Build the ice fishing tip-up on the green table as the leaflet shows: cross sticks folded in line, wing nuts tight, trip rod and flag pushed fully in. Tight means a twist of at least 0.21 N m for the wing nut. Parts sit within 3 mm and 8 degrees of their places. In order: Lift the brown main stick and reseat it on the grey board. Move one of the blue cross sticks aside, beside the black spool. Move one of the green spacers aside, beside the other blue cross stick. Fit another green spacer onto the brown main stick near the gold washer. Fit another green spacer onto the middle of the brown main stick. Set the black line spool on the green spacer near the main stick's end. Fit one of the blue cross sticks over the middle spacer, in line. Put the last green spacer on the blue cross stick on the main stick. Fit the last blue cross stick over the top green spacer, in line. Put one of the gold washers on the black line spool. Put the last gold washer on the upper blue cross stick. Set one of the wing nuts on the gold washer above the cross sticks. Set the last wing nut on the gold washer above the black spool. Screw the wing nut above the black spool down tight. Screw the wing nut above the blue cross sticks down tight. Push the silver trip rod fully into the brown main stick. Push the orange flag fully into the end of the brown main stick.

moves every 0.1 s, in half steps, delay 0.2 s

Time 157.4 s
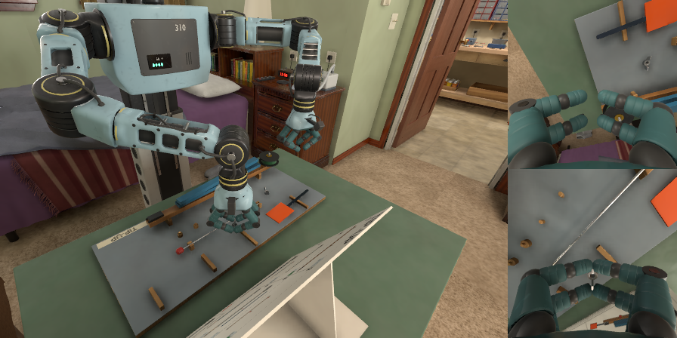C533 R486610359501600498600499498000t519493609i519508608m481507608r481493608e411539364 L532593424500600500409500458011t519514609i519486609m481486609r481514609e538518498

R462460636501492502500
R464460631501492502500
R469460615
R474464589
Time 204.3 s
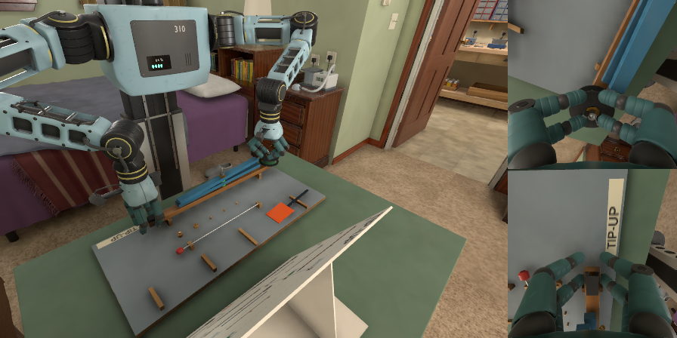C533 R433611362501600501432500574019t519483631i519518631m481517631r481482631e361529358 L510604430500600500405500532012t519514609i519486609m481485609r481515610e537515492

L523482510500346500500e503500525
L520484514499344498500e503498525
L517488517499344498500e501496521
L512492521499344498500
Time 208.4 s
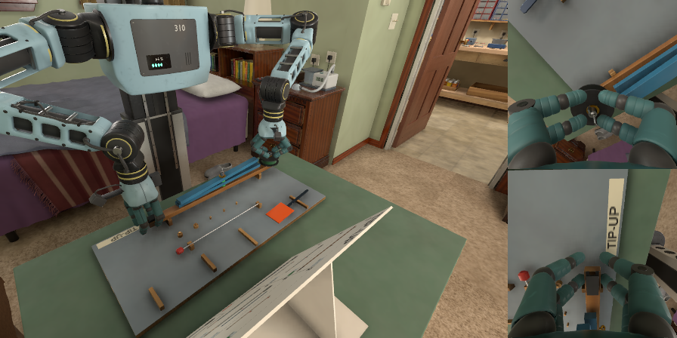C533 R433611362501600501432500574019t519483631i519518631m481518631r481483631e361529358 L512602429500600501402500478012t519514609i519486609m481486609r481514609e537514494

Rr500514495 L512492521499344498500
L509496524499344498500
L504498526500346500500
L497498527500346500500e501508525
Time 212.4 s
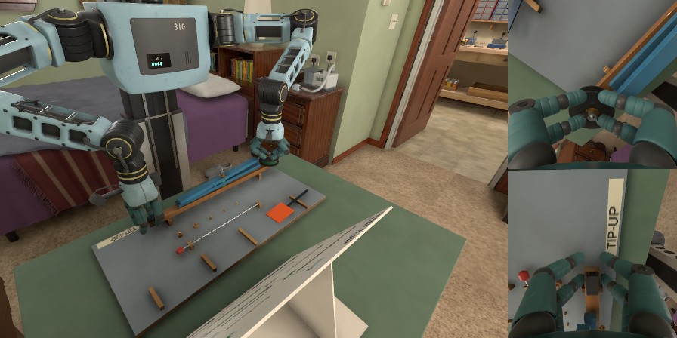C533 R433611362501600501432500574019t519483631i519518631m481517631r481482631e361529358 L510604429500600500402500519012t519514609i519486609m481484609r481515609e537513491

L488500509500588500500m500504498
L489500511501590502500
L490500512501590502500r500496499
L490500512501586502500m500505498r500496498e501490502
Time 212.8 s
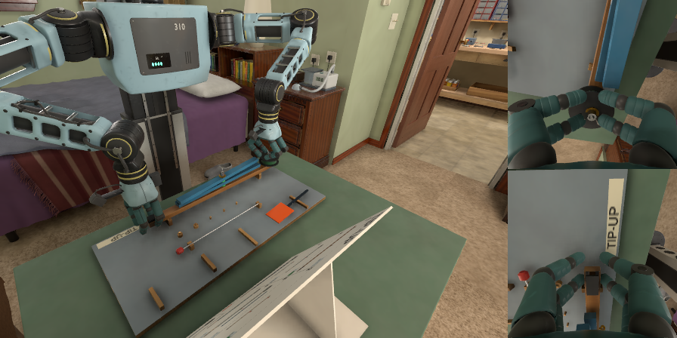C533 R433611362501600501432500574019t519483631i519518631m481517631r481482631e361529358 L508604430501600500422500563012t519514609i519486609m481484610r481515610e537513491

Rr500514495 L493500509500562500500
hold
Rm500487495 Lm500506497
Lr500495497
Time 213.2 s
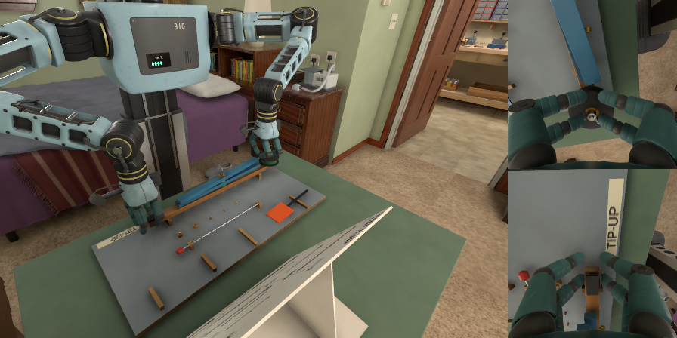C533 R433611362501600501432500574019t519483631i519518631m481518631r481482631e361528358 L507604432500600500455500589012t519514609i519486609m481484610r481516610e537512491

Rr500514496
Lm500507497r500494497
hold
Lm500507496
Lr500494496
Rr500513495 Lm500507496
Lr500493496
L500500500500488500500m500508496
L502500495500452500500
L507500491500414500500m500508495
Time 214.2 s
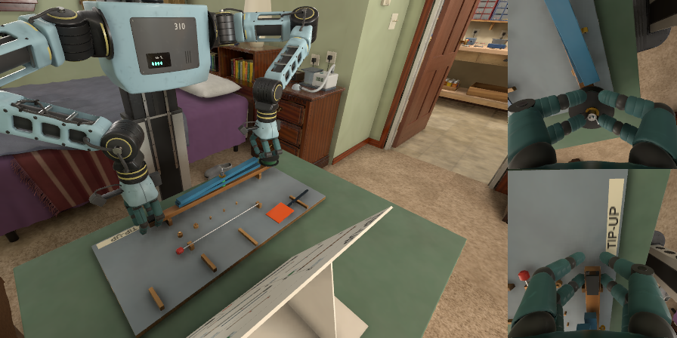C533 R433611362501600500432500574019t519483631i519518631m481518631r481483631e361528358 L507604432500600500456500590012t519514609i519486609m481484610r481516610e537511491

L513500489498382501500r500493495
L517496489497372499500e499502498
L519486493499374498500r500497497
L516476496499396498500m500501499r500499499
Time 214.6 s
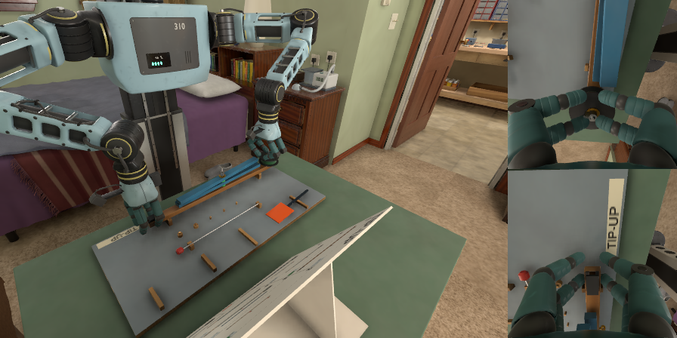C533 R433611362501600501432500574019t519483631i519518631m481518631r481483631e361528358 L508604430500600500418500558012t519514609i519486609m481489607r481511607e537513491

L511468500500426500500m500496503r500504503
L505470502500456500500m500494503r500505503
L503480501m500495503r500505503
L501490502r500503502
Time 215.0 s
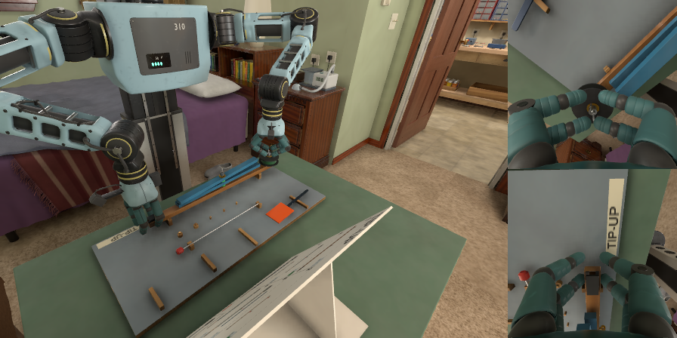C533 R433611362501600501432500574019t519483631i519518631m481518631r481483631e361528358 L511601429500600500400500505012t519514609i519486609m481490606r481511607e537512492

Lm500498501
hold
hold
L490490495500480500500
L480484486500456500500
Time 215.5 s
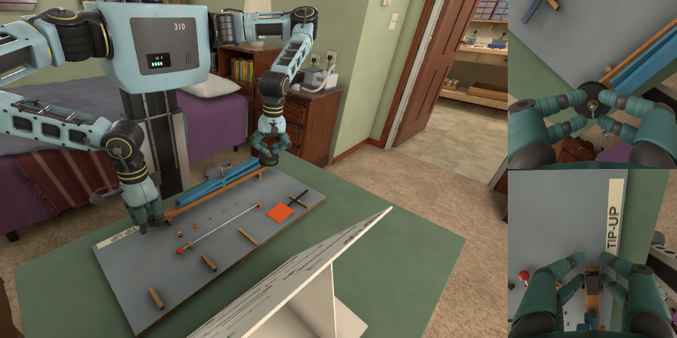C533 R433611362501600501432500574019t519483631i519518631m481518631r481482631e361528358 L511599429500600500400500499012t519514609i519486609m481486609r481514609e537511493

Rr500513494 L465480475500424500500
L454482468500400500500
L445486463500382500500e485492444
L441490463499374498500e484496440
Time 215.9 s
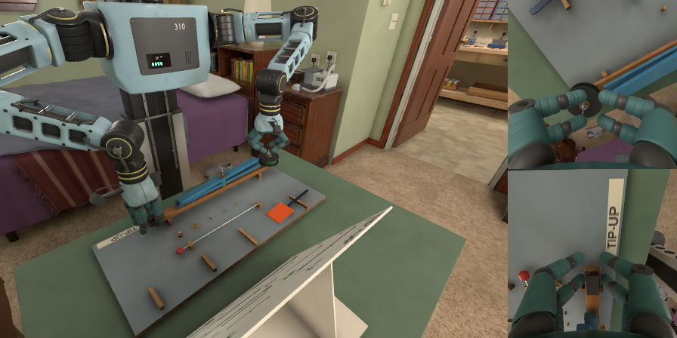C533 R433611362501600500432500574019t519483631i519518631m481518631r481482631e361528358 L508597426500600501404500472012t519514609i519486609m481485609r481514609e537511491

Rr500513495 L440492461499372498500e480498437
L440494461500372500500e478502438
L442498460498372501500
L442498460498372501500
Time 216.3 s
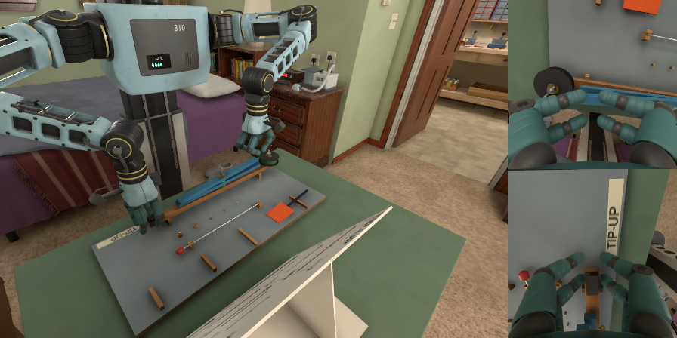C533 R433611362501600501432500574019t519483631i519518631m481517631r481482631e361529358 L497595419500600501454501411012t519514609i519486609m481485609r481514609e533510479

L440500461498372501500
L441502463500372500500
L443506462500372500500
L445510463500376500500
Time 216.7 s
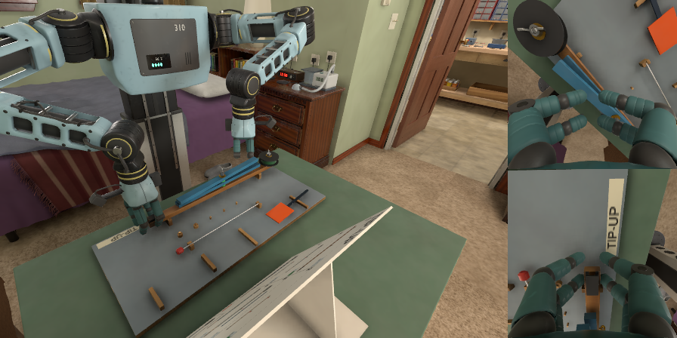C533 R433611362501600501432500574019t519483631i519518631m481517631r481482631e361529358 L489595413500600501516501401012t519514609i519486609m481485609r481514609e530511472

Rr500514496 L451514467497392499500e466508451
L462516474497416499500
L475514486498448501500
L488508496498474501500
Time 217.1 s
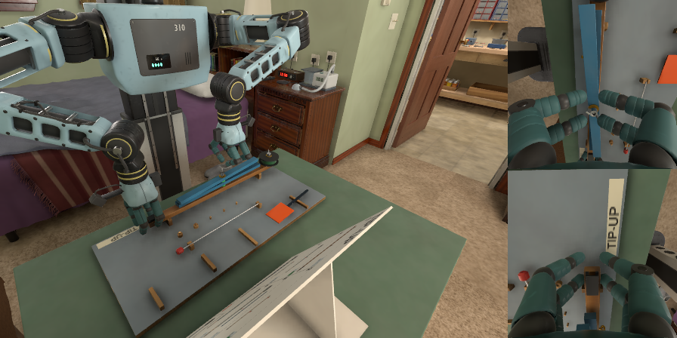C533 R433611362501600501432500574019t519483631i519518631m481517631r481482631e361529358 L480597406500600501574500433012t519514609i519486609m481485609r481514609e525513462

hold
hold
hold
hold
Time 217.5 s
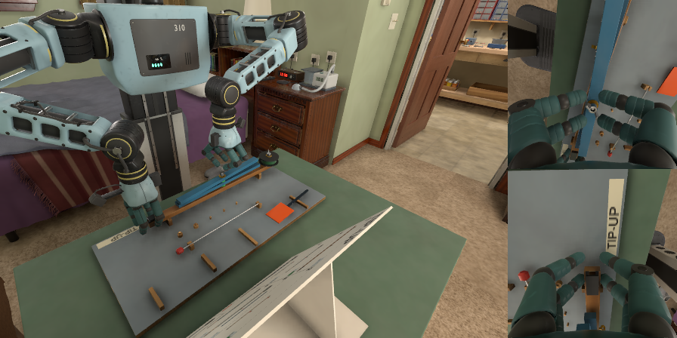C533 R433611362501600501432500574019t519483631i519518631m481517631r481482631e361529358 L478598405500600500585500447012t519514609i519486609m481485609r481514609e523514459

hold
hold
Rr500514495
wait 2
Rm500488496 L501506504500498500500
L501514504
L501520504500496500500
L503520501500506500500
L506516498500544500500
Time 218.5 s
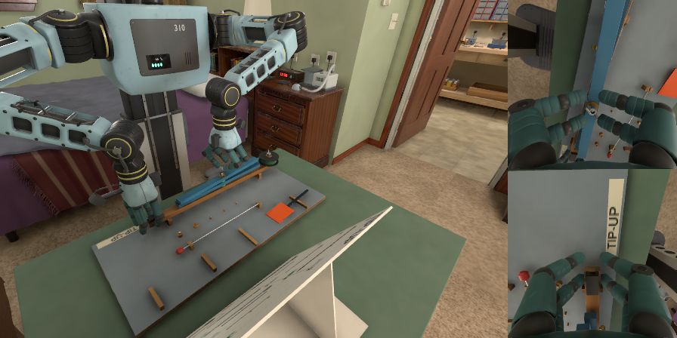C533 R433611362501600501432500574019t519483631i519518631m481518631r481482631e361529358 L478600405500600500585500447012t519514609i519486609m481485609r481514609e523514459

L510508492500588500500
L512504487500622500500
L511500483500636500500
L508500482498640501500
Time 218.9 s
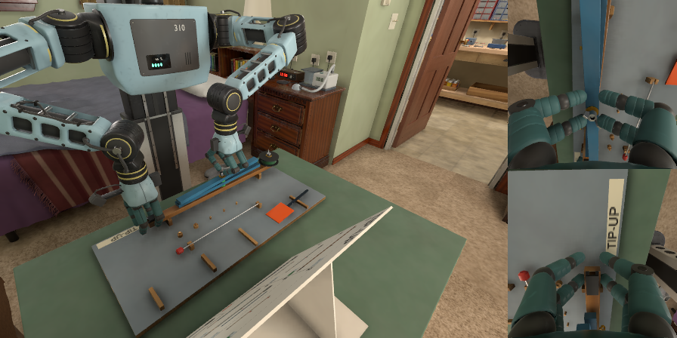C533 R433611362501600501432500574019t519483631i519518631m481518631r481482631e361529358 L479602404500600501567501425012t519514609i519486609m481485609r481514609e522516459

L503500480498640501500
L499500481498642501500
L495500481500642500500
Rr500514494 L489500483500642500500m500501501e485500482
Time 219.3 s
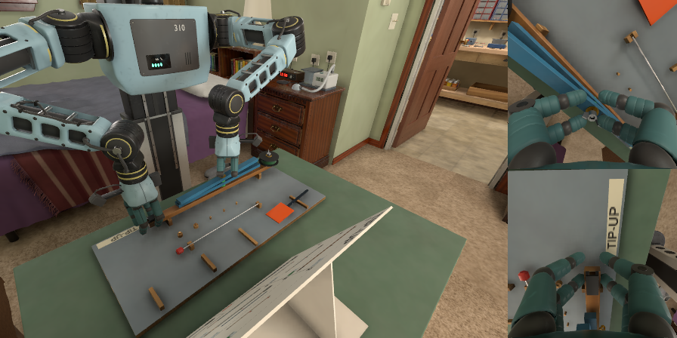C533 R433611362501600501432500574019t519483631i519518631m481518631r481482631e361529358 L480602400500600501493501400012t519514609i519486609m481485609r481515609e521517458

L485500484498640501500
L483498489498640501500
L480498493498642501500
Rm500487496 L480500497498642501500
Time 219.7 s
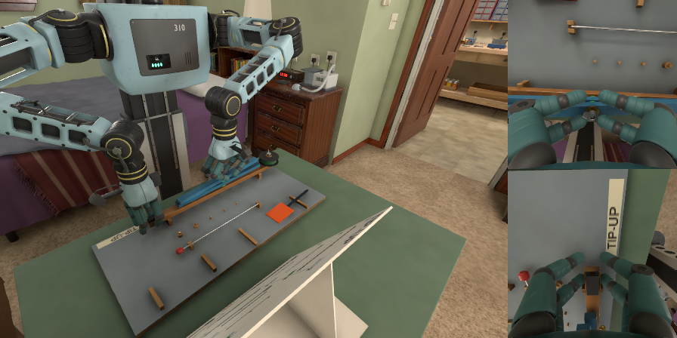C533 R433611362501600501432500574019t519483631i519518631m481518631r481483631e361529358 L478602397500600501423501436012t519514609i519486609m481485609r481515609e519518455

L478500500498642501500
L479500506500640500500
Rr500514495 L480498510500626500500m500500499
L493498505500546500500
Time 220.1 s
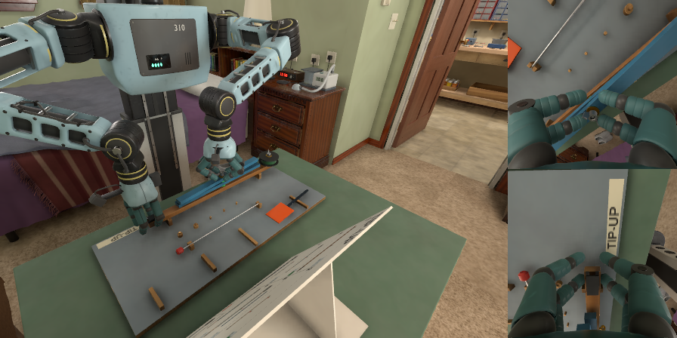C533 R433611362501600501432500574019t519483631i519518631m481518631r481483631e361529358 L475602396500600500401500512012t519514609i519486609m481486610r481515609e517518453

L506494500500456500500
L519490499500384500500e506490504
Rm500487495 L524484502500354500500
L526480505500346500500
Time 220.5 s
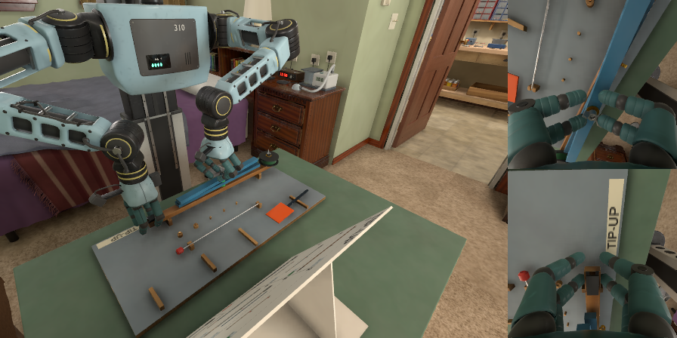C533 R433611362501600501432500574019t519483631i519518631m481518631r481483631e361529358 L474602396500600500405500531012t519514609i519486609m481485609r481515609e517519453

L523480510500346500500
L521484516499346498500
L518488519499344498500
L513492523499344498500
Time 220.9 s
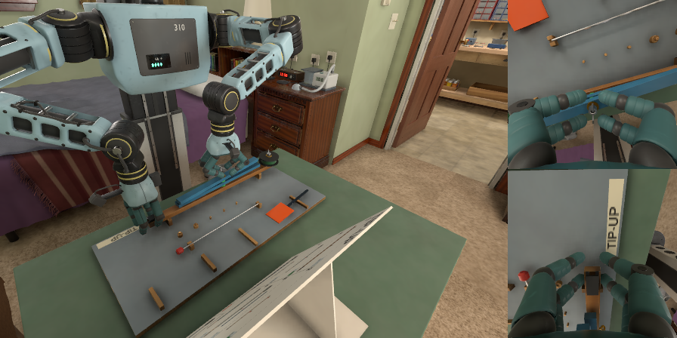C533 R433611362501600501432500574019t519483631i519518631m481518631r481482631e361529358 L478599397500600500415500447012t519514609i519486609m481486609r481515609e519516455

L507496525500344500500e512486515
L502498527500346500500
L497498527500346500500
L492498524500344500500
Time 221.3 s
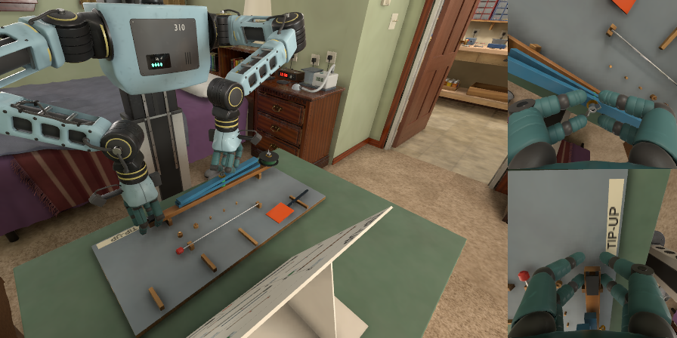C533 R433611362501600501432500574019t519483631i519518631m481518631r481482631e361529358 L480598400500600500488500401012t519514609i519486609m481486609r481515609e521515458

L488500524500344500500
L484506521500344500500
L483512517500352500500
L485512512501394502500
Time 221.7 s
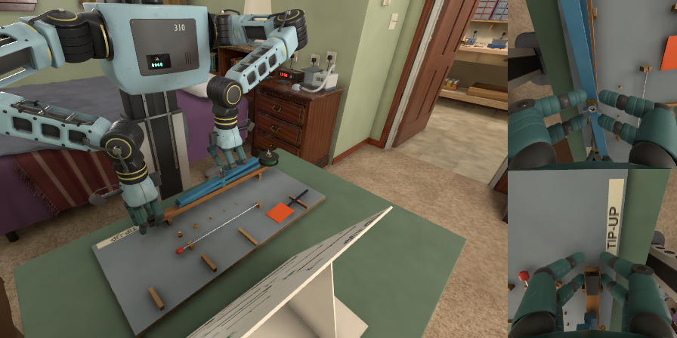C533 R433611362501600501432500574019t519483631i519518631m481518631r481482631e361529358 L479598404500600500569500428012t519514609i519486609m481486609r481515609e522513459

L489506506501442502500
hold
hold
Rr500514495
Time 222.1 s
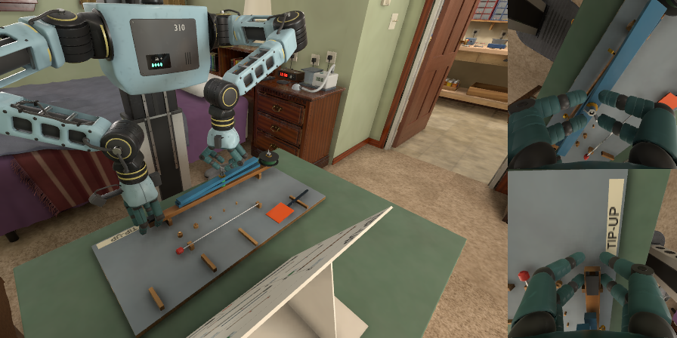C533 R433611362501600501432500574019t519483631i519518631m481518631r481482631e361529358 L476600405500600500597500477012t519514609i519486609m481486609r481515609e522514459

Rr500514496
L505506502500528500500e496500495
L512516498500574500500
L517518494500618500500
L517514489500644500500
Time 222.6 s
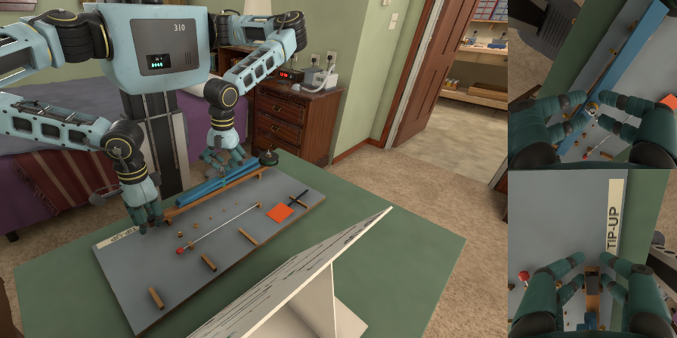C533 R433611362501600501432500574019t519483631i519518631m481518631r481482631e361529358 L476600405500600500597500475012t519514609i519486609m481486609r481515609e522514459

L516506485500652500500
L512502481498656501500m500500501
Rr500514495 L507500478498656501500
L502500478498656501500
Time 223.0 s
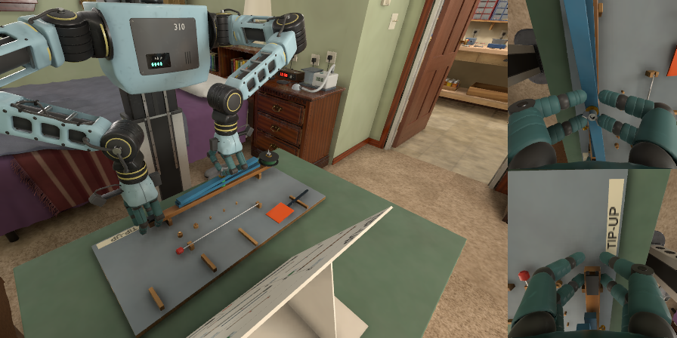C533 R433611362501600501432500574019t519483631i519518631m481518631r481482632e361529358 L479602403500600501556501417012t519514609i519486609m481486609r481515609e522515458

L496500478498656501500
L490500480498656501500e485504482
Rr500513494 L485500484498656501500e484504480
L482500487497654499500e482502481
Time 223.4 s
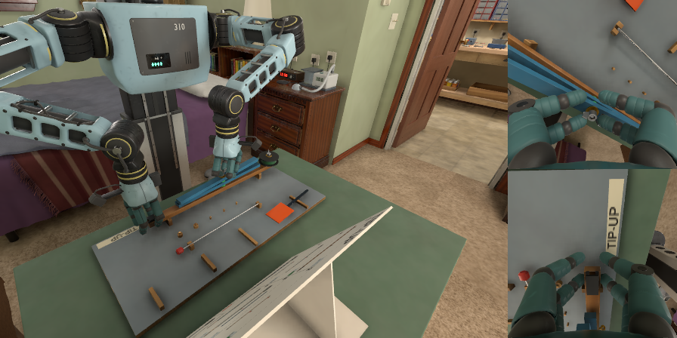C533 R433611362501600501432500574019t519483631i519518631m481518631r481482632e361529358 L480602399500600501470501405012t519514609i519486609m481485609r481515609e520517457

L479500491497654499500e485504484
L477500496498656501500e486506486
L475500503500656500500
L475500507500656500500
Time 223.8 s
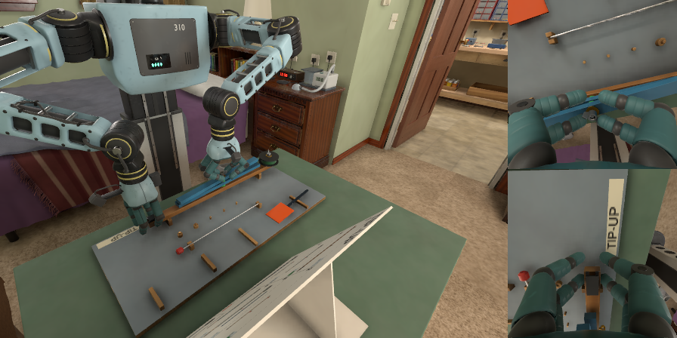C533 R433611362501600501432500574019t519483631i519518631m481517631r481482631e361529358 L477602396500600500407500463012t519514609i519486609m481485609r481515609e518517454

Rm500488495r500514495 L486498508500602500500
L499496503498508501500m500501499
L513492499498418501500
L521486499498366501500
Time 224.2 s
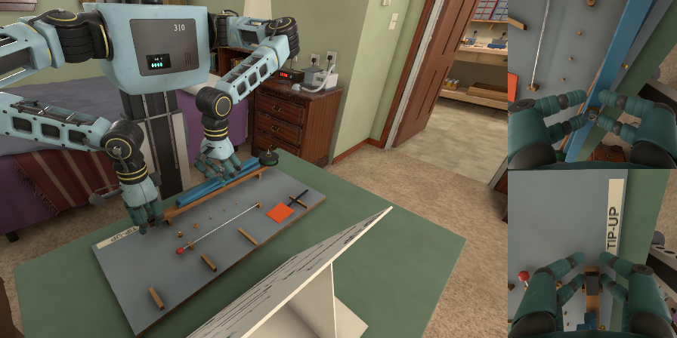C533 R433611362501600501432500574019t519483631i519518631m481517631r481482631e361529358 L473602397501600500410500545012t519514609i519486609m481485610r481515609e516518452

L524482502500350500500e511488511
L524480508500346500500m500499500e511482511
L522482513500346500500
L520484518500344500500
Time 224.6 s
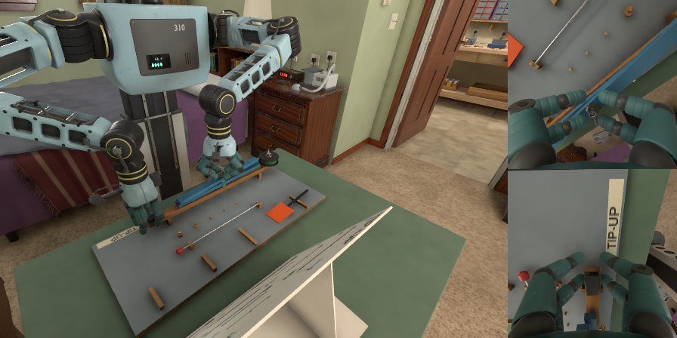C533 R433611362501600501432500574019t519483631i519518631m481518631r481482631e361529358 L476601396500600500401500489012t519514609i519486609m481486609r481515609e518517454

L515490522500344500500
Rr500514496 L511494524500344500500
Rm500487496 L505498526500344500500
L502498527500346500500e509486512
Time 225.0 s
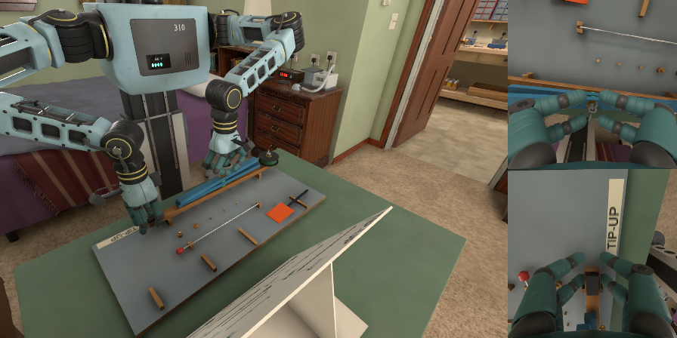C533 R433611362501600501432500574019t519483631i519518631m481518631r481482631e361529358 L479598398500600500446500416012t519514609i519486609m481485609r481515609e520514456

L495500527502344499500
Rm500487496 L490498525502346499500
L484502521500344500500
L481510518500344500500
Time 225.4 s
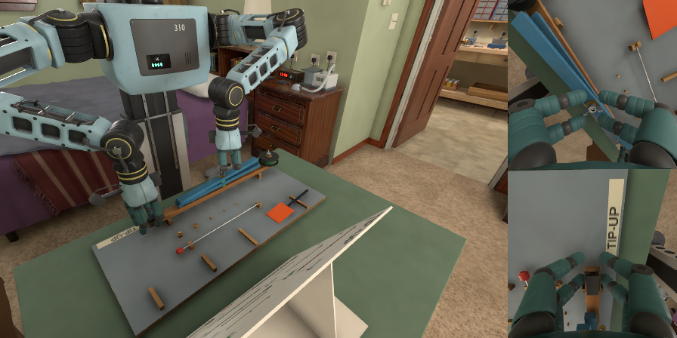C533 R433611362501600501432500574019t519483631i519518631m481518631r481483631e361529358 L480598402500600500531500405012t519514609i519486609m481485609r481515609e522512459

L485518512500398500500
L500526504501492502500
L511524496500582500500
L517516489500632500500
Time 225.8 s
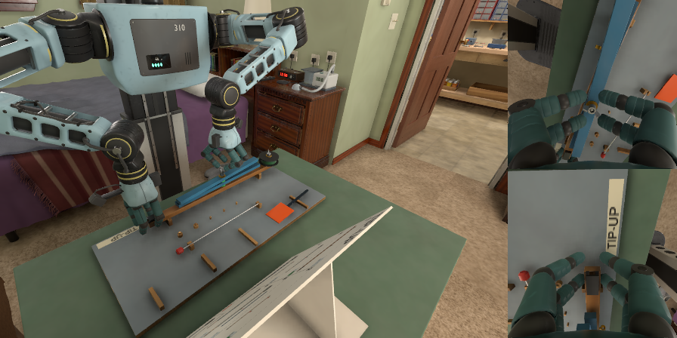C533 R433611362501600501432500574019t519483631i519518631m481518631r481483631e361529358 L477599405500600500592500460012t519514609i519486609m481485609r481515609e522512458

L516506485500650500500m500501500e496506495
L512502481500654500500e492506490
Rr500513494 L507500478500656500500e489504487
Rm500487495 L500500478500656500500
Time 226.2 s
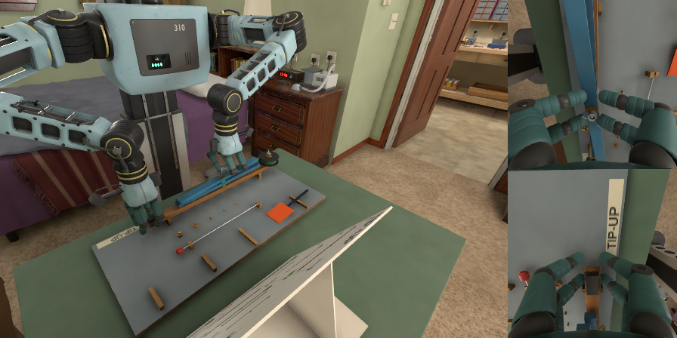C533 R433611362501600501432500574019t519483631i519518631m481518631r481483631e361529358 L479602403500600500556500417012t519514609i519486609m481485609r481515609e521514458

L496498478498656501500m500501501
L490498480498656501500
L485500484498656501500
L482500487498656501500
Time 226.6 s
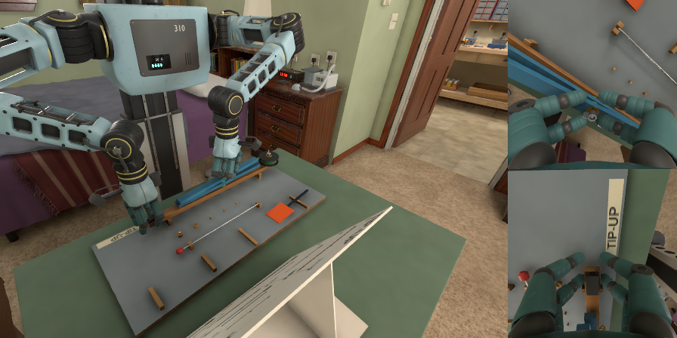C533 R433611362501600501432500574019t519483631i519518631m481517631r481482631e361529358 L480603399500600501471501404012t519514609i519486609m481485609r481515609e520515456

Rr500514495 L479500491500656500500
L477500496500656500500
L475500503500656500500m500501499r500499499e489500489
L475500507498656501500e493498492
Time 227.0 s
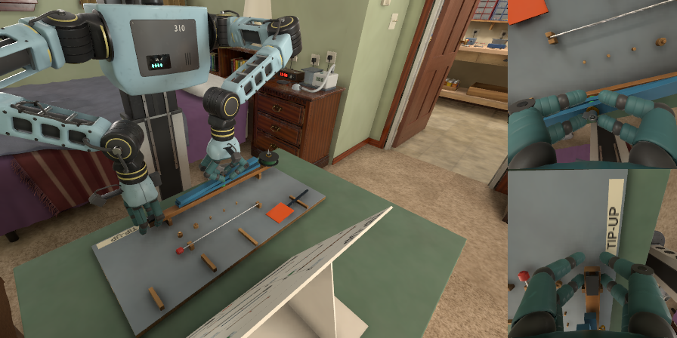C533 R433611362501600501432500574019t519483631i519518631m481517631r481482631e361529358 L477603396500600501407500463012t519514609i519486609m481486610r481515609e518517454

L480500510499628503500
L488500509498580501500
L496498506500536500500
Rr500514495 Lr500499499
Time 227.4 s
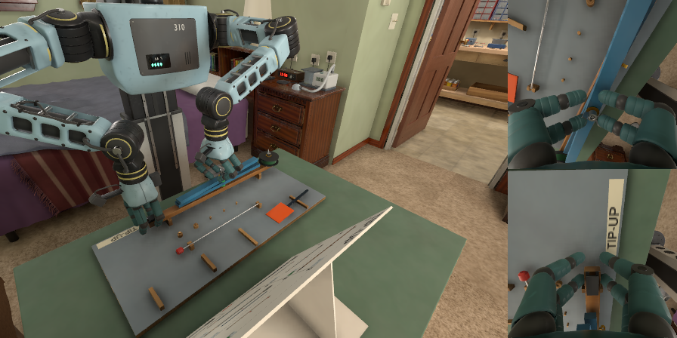C533 R433611362501600501432500574019t519483631i519518631m481517631r481482631e361529358 L473603397500600500412500547012t519514609i519486609m481486609r481515609e516517452

Rr500514496 Lm500500499
hold
L501498502500492500500
L508496499500450500500r500498500
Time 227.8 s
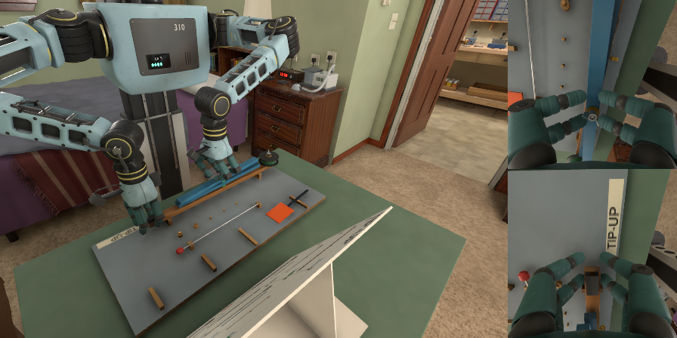C533 R433611362501600501432500574019t519483631i519518631m481517631r481482631e361529358 L472603397500600500420500560012t519514609i519486609m481485609r481515609e516517452

L516494496500404500500
L522490496498366501500
L523484500498350501500m500500501r500501500
L524480506500346500500e511482511
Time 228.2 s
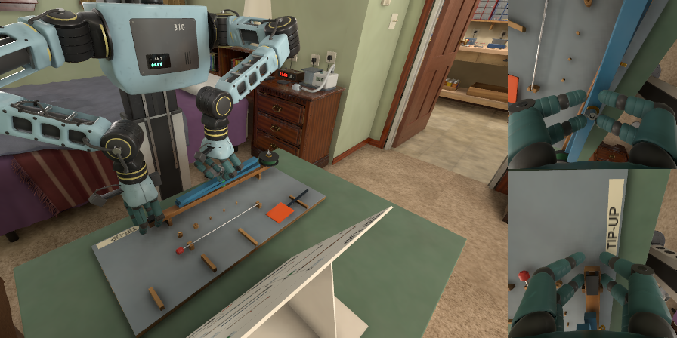C533 R433611362501600501432500574019t519483631i519518631m481518631r481482631e361529358 L474602396500600501405500532012t519514609i519486609m481486608r481513609e516517452

L523480510500346500500
L521484516500346500500
Rr500514495 L518488519500344500500
L513492523500344500500
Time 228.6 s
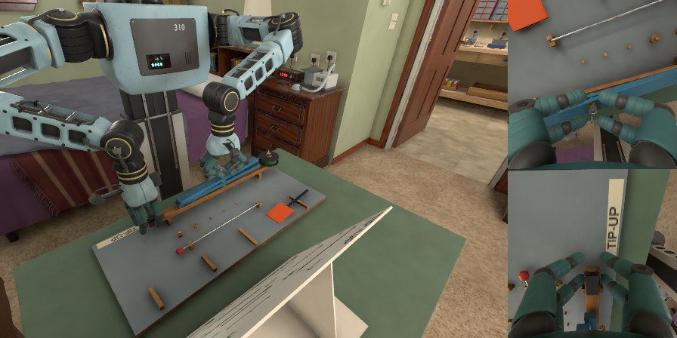C533 R433611362501600501432500574019t519483631i519518631m481518631r481482631e361529358 L478599397500600500415500448012t519514609i519486609m481485609r481515609e518515454

L507496525502344499500
L502498527502344499500
L497498527502344499500e505484509
L493498526500344500500
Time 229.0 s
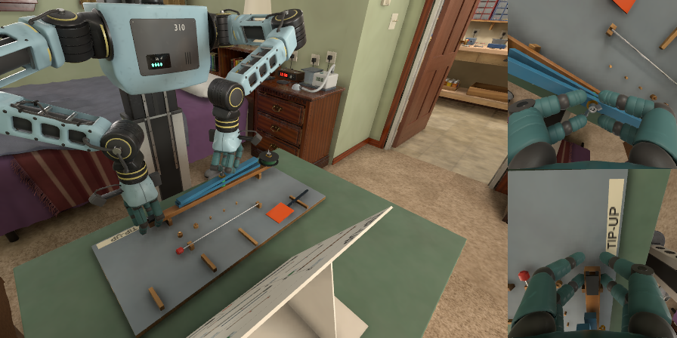C533 R433611362501600501432500574019t519483631i519518631m481518631r481482631e361529358 L480598400500600500488500401012t519514609i519486609m481485609r481515609e521513457

L488500524500346500500
L484506521500346500500
L482512515500362500500
Rr500514494 L492522507500444500500
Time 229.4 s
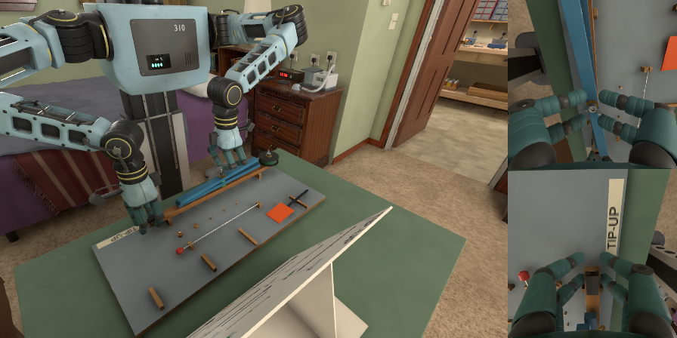C533 R433611362501600501432500574019t519483631i519518631m481518631r481482631e361529358 L479598404500600500569500428012t519514609i519486609m481485609r481515609e522510459

L506526498500538500500
L516520492500612500500
L517512487500644500500
L513504484500654500500e496504495
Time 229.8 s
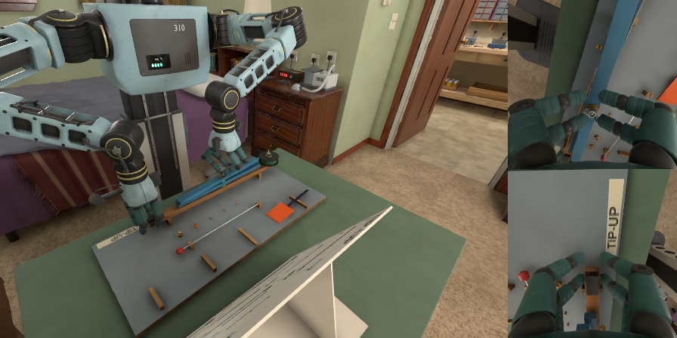C533 R433611362501600501432500574019t519483631i519518631m481518631r481483631e361529358 L478602405500600500585500447012t519514609i519486609m481485609r481515609e521512458

L510500481500656500500
L505500479500656500500
L498500477500656500500
L492500479498656501500r500499500
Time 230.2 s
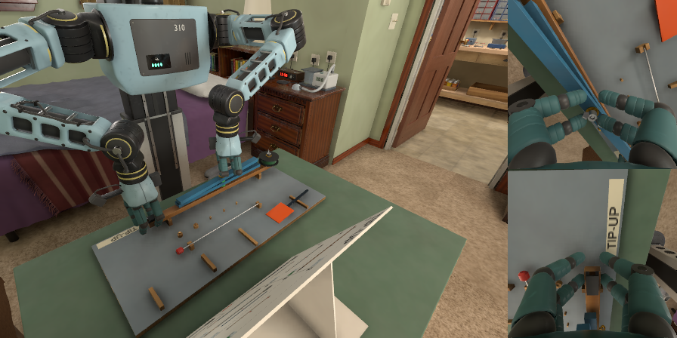C533 R433611362501600501432500574019t519483631i519518631m481518631r481483631e361529358 L480603401500600501514501401012t519514609i519486609m481485609r481515609e521513457

L488500481498656501500m500500499
L484498485498656501500
L481500488498656501500
L478500493498654501500r500499500
